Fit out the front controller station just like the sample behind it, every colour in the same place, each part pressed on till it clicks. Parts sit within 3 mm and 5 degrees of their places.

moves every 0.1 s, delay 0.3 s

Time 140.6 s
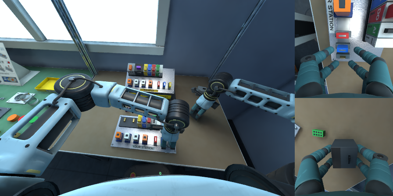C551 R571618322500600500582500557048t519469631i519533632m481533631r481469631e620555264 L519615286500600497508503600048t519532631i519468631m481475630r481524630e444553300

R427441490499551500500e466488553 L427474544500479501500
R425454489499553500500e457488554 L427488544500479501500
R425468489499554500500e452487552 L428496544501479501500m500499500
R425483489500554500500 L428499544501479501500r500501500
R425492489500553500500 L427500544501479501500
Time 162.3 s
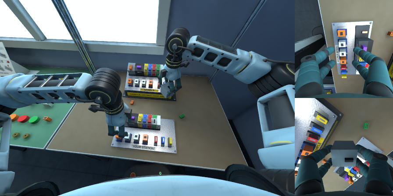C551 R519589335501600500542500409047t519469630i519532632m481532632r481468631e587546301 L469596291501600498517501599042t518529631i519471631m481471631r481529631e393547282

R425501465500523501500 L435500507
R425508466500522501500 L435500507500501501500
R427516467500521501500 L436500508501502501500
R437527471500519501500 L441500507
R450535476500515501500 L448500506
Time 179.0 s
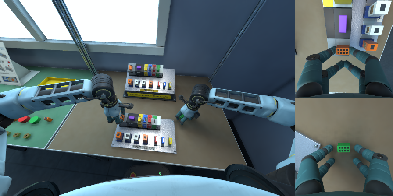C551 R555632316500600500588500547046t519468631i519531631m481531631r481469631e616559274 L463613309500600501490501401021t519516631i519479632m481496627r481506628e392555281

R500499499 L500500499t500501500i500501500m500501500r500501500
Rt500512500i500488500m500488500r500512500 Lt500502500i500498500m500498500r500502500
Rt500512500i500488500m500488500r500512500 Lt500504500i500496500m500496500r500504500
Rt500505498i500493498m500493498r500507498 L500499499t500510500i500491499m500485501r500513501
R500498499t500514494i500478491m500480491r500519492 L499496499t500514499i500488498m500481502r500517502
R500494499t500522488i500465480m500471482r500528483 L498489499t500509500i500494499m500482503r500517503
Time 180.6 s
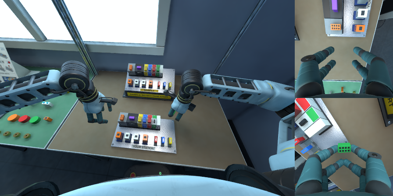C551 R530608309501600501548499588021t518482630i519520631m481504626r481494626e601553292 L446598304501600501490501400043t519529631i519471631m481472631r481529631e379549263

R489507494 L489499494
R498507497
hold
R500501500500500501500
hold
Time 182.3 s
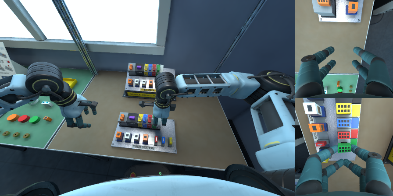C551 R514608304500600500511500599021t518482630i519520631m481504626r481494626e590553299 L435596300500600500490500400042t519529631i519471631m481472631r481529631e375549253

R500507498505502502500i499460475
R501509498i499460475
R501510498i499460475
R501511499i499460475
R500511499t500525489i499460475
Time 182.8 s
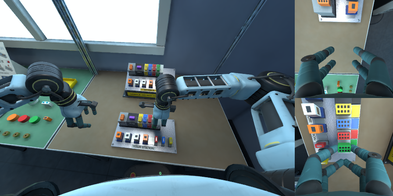C551 R514610304498600504513496599021t519482630i519520631m481504626r481494626e591554299 L435596300500600500490500400042t519529631i519471631m481472631r481529631e375549253

R500510499i499460475
R501508499i499460475
Ri499460475 L501500500
R501504499t499526487i500461477 L501500500
R500499499
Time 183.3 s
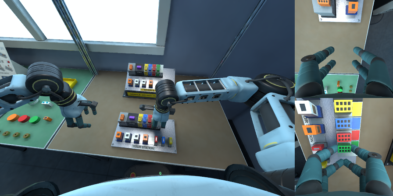C551 R514613304498600505513495599021t519483630i519520631m481504626r481494626e591556299 L435596300500600500490500400042t519529631i519471631m481472631r481529631e374549253

R500497499
hold
R501498499500500500500
hold
hold
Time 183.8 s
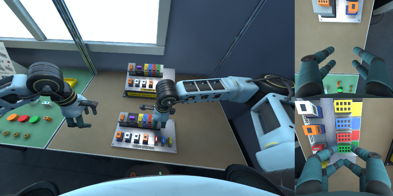C551 R514613304498600505513496599021t518483630i519520631m481504626r481494626e591556299 L435596300500600500490500400042t519529631i519471631m481472631r481529631e375549253

hold
R500499499t500514495i500478491m500488493r500512493
Rt500499500i500500499m500501500r500501500
Rt500498500i500502500m500502500r500498500
R501499499t500496500i500504500m500504500r500496500
R501494499t500490500i500509500m500515502r500486502
R504486499t500475500i500523499m500530504r500471504
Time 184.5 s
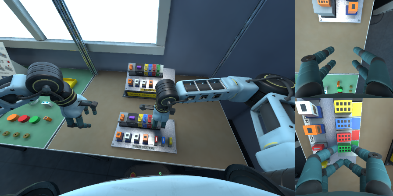C551 R514613304498600505513495599025t518481630i519522631m481506627r481493627e591556299 L435596300500600500490500400042t519529631i519471631m481472631r481529631e375549253

R517469500i500522499m500534504r500467504
R534455502499500499500i500516500m500527503r500474503
R556453504498500499500t500494500i500507500r500484501
R573461505
R583477505497500498500m500504500
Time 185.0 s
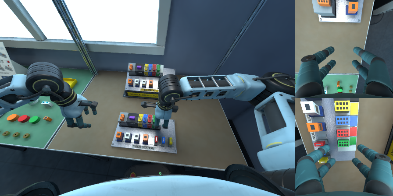C551 R519604304498600505513495599071t518457630i519543631m481538631r481462631e596552296 L435596300500600500490500400042t519529631i519471631m481472631r481529631e375549253

R586489505497500498500e551498432
R584497505497500497500e542499431
R579499505
R561500503498500498500
R540500502
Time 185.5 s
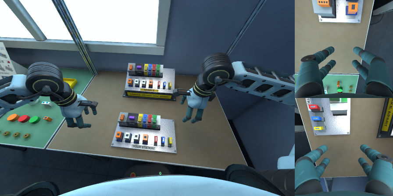C551 R552594307498600502513499599075t518455631i519545631m481545631r481455631e619549270 L435597300500600500490500400042t519529631i519471631m481472631r481529631e374549253

R520500500
R508500500
hold
hold
hold
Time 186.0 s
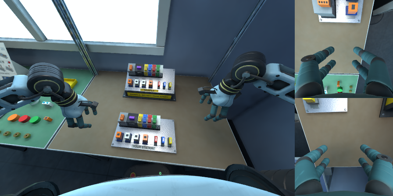C551 R569594308499600500513500599075t518455631i519545631m481545631r481455631e624549256 L435597300500600500490500400042t519529631i519471631m481472631r481529631e374550253

hold
hold
R499500499
hold
R499500499
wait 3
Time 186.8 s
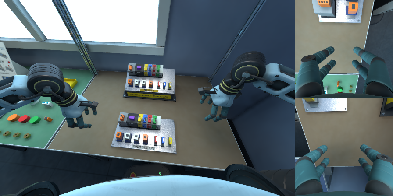C551 R569594308500600500513500599075t518455631i519545631m481545631r481455631e624549256 L435597300500600500490500400042t519529631i519471631m481472631r481529631e374550253

hold
hold
hold
hold
hold
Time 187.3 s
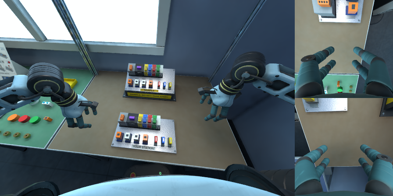C551 R569594308500600500513500599075t518455631i519545631m481545631r481455631e624549256 L435597300500600500490500400042t519529631i519471631m481472631r481529631e374550253

hold
hold
hold
hold
hold
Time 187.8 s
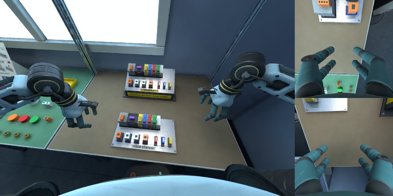C551 R569594308500600500513500599075t518455631i519545631m481545631r481455631e624549256 L435597300500600500490500400042t519529631i519471631m481472631r481529631e374550253

done
